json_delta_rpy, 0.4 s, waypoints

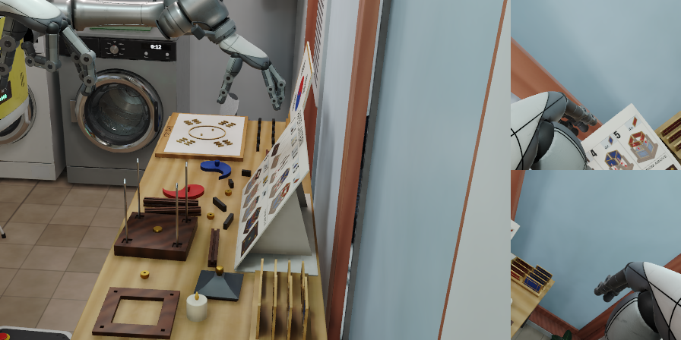R 420 -527 556, 1 1 -100, 100 1 1, 104, tips 9 -10 133, 26 112 135, 7 113 135, -11 43 71. L 674 -30 380, 0 0 -100, -100 0 0, 104, tips 9 10 133, 25 -112 135, 7 -113 135, -11 -113 131. Base. Camera 775 -1409 842, -5 91 -41, 100 8 4

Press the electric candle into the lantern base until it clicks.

{"right": {"position": {"x": 101.4, "y": 64.0, "z": -105.6}, "rotation": {"roll": 16.2, "pitch": -9.3, "yaw": 4.6}, "thumb": {"thumb_x": 0.0, "thumb_y": 0.2, "thumb_z": 0.1}, "index": {"index_x": 0.1, "index_y": 0.1, "index_z": 0.0}, "middle": {"middle_x": 0.0, "middle_y": -0.1, "middle_z": 0.0}, "ring": {"ring_x": 0.2, "ring_y": -0.3, "ring_z": 0.6}}, "left": {"position": {"x": 0.4, "y": -0.5, "z": -0.3}}, "base": {"forward": 0.0, "left": -0.1, "turn_left": 0.0}}
